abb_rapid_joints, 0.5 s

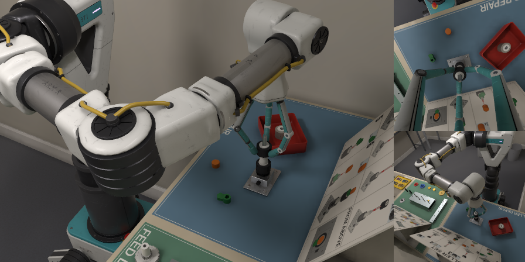R joints 95 25 -83 95 -91 97 -150, 509 4 882, 0 0 -100, 77 64 0, 28, tips 0 -20 199, 18 11 199, -18 10 199. Torso joints 257. Camera 705 -646 1476, -38 68 -62, 90 44 -7
MoveAbsJ [94.9,25.2,-82.7,95.5,-91.3,96.7,-149.8], vmax, fine, tool0;
g_MoveTo 28.2;
Set_thumb [0.0,-19.9,199.1];
Set_index [17.8,10.9,198.8];
Set_middle [-18.2,10.0,199.0];
Set_torso [257.0];

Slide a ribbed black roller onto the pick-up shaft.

MoveAbsJ [94.8,25.2,-82.8,95.5,-91.4,96.7,-149.8], vmax, fine, tool0;
g_MoveTo 31.8;
Set_thumb [0.0,-22.4,199.3];
Set_index [19.1,11.9,198.9];
Set_middle [-20.6,10.5,199.1];
